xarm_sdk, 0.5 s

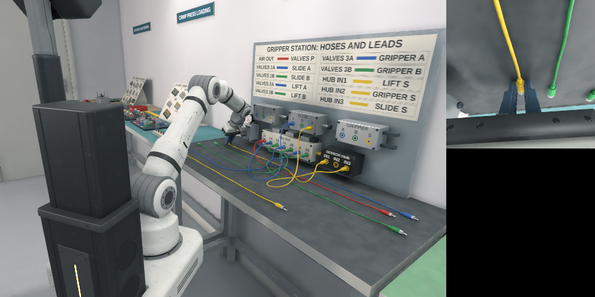R 781 18 15, 31 39 -87, -78 63 0, 11. Base. Camera -528 -422 408, 90 32 -30, 34 -94 2
arm.set_servo_cartesian([780.7, 17.9, 15.4, -180.0, 30.0, -128.7])
arm.set_gripper_position(84)
base.move(0.0, 0.0, 0.0)

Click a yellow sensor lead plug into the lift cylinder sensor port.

arm.set_servo_cartesian([756.1, 18.3, 74.7, -180.1, 30.0, -139.7])
arm.set_gripper_position(0)
